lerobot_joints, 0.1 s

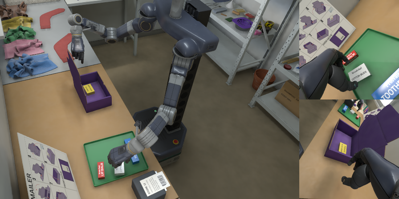R joints 41 59 -39 78 76 -105 -55, 516 -230 134, 0 0 -100, 24 97 0, 22, tips 15 21 125, 15 72 125, 6 43 74, -10 40 66, -21 39 59. L joints 45 55 -6 59 37 -92 -52, 557 494 73, 0 0 -100, -94 33 0, 39, tips 14 -10 125, 15 -83 126, 6 -44 74, -10 -41 66, -22 -39 60. Torso joints 532. Base. Camera 771 1018 1087, -37 -59 -72, -89 45 10
{"right_j1.pos": 41.3, "right_j2.pos": 59.2, "right_j3.pos": -39.3, "right_j4.pos": 78.2, "right_j5.pos": 76.2, "right_j6.pos": -104.9, "right_j7.pos": -54.7, "right_grip.pos": 22, "right_thumb_x.pos": 15.5, "right_thumb_y.pos": 21.2, "right_thumb_z.pos": 124.6, "right_index_x.pos": 15.4, "right_index_y.pos": 72.3, "right_index_z.pos": 125.1, "right_middle_x.pos": 5.8, "right_middle_y.pos": 43.1, "right_middle_z.pos": 74.4, "right_ring_x.pos": -9.8, "right_ring_y.pos": 40.4, "right_ring_z.pos": 66.2, "right_little_x.pos": -21.2, "right_little_y.pos": 39.4, "right_little_z.pos": 59.3, "left_j1.pos": 45.2, "left_j2.pos": 55.0, "left_j3.pos": -6.4, "left_j4.pos": 58.7, "left_j5.pos": 36.8, "left_j6.pos": -91.6, "left_j7.pos": -51.5, "left_grip.pos": 40, "left_thumb_x.pos": 14.3, "left_thumb_y.pos": -9.9, "left_thumb_z.pos": 124.7, "left_index_x.pos": 14.8, "left_index_y.pos": -83.2, "left_index_z.pos": 125.9, "left_middle_x.pos": 6.2, "left_middle_y.pos": -43.9, "left_middle_z.pos": 74.1, "left_ring_x.pos": -9.8, "left_ring_y.pos": -40.7, "left_ring_z.pos": 65.5, "left_little_x.pos": -21.5, "left_little_y.pos": -39.0, "left_little_z.pos": 59.7, "t1.pos": 532.3, "forward.pos": 0.0, "left.pos": 0.0, "turn_left.pos": 0.0}

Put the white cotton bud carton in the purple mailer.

{"right_j1.pos": 41.3, "right_j2.pos": 59.2, "right_j3.pos": -39.3, "right_j4.pos": 78.1, "right_j5.pos": 76.2, "right_j6.pos": -104.9, "right_j7.pos": -54.7, "right_grip.pos": 22, "right_thumb_x.pos": 15.5, "right_thumb_y.pos": 21.3, "right_thumb_z.pos": 124.7, "right_index_x.pos": 15.0, "right_index_y.pos": 71.8, "right_index_z.pos": 125.0, "right_middle_x.pos": 6.1, "right_middle_y.pos": 43.6, "right_middle_z.pos": 74.7, "right_ring_x.pos": -9.9, "right_ring_y.pos": 40.2, "right_ring_z.pos": 65.6, "right_little_x.pos": -20.9, "right_little_y.pos": 39.5, "right_little_z.pos": 59.3, "left_j1.pos": 45.2, "left_j2.pos": 54.0, "left_j3.pos": -6.5, "left_j4.pos": 58.8, "left_j5.pos": 36.6, "left_j6.pos": -90.8, "left_j7.pos": -51.9, "left_grip.pos": 36, "left_thumb_x.pos": 15.3, "left_thumb_y.pos": -12.9, "left_thumb_z.pos": 124.7, "left_index_x.pos": 14.8, "left_index_y.pos": -81.2, "left_index_z.pos": 125.9, "left_middle_x.pos": 6.2, "left_middle_y.pos": -44.0, "left_middle_z.pos": 73.5, "left_ring_x.pos": -9.9, "left_ring_y.pos": -40.8, "left_ring_z.pos": 65.6, "left_little_x.pos": -21.3, "left_little_y.pos": -38.9, "left_little_z.pos": 59.6, "t1.pos": 532.3, "forward.pos": -0.1, "left.pos": 0.0, "turn_left.pos": 0.0}
